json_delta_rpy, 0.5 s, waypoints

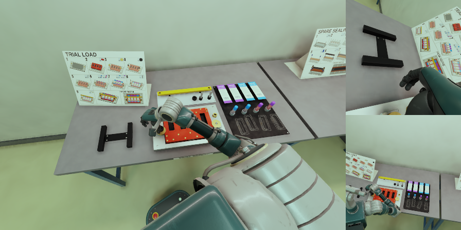R 449 -112 944, 0 0 -100, 86 51 0, 63, tips 22 5 124, 24 82 125, 7 83 125, -10 40 66, -22 39 59. Base. Head -30 56. Camera 111 -38 1541, 48 -28 -83, -50 -87 0

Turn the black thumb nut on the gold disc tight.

{"arm": {"position": {"x": 10.2, "y": -20.5, "z": -0.9}, "rotation": {"roll": 0.1, "pitch": -0.2, "yaw": 3.9}, "grip": 0.51, "thumb": {"thumb_x": -12.4, "thumb_y": 12.3, "thumb_z": 0.0}, "index": {"index_x": -0.2, "index_y": -0.6, "index_z": -0.8}, "middle": {"middle_x": 0.0, "middle_y": -0.7, "middle_z": 0.0}, "ring": {"ring_x": -0.1, "ring_y": 0.1, "ring_z": -1.0}, "little": {"little_x": 0.2, "little_y": 0.1, "little_z": 0.0}}, "base": {"forward": 0.0, "left": -0.5, "turn_left": 0.0}, "head": {"pan": 0.2, "tilt": -0.1}}
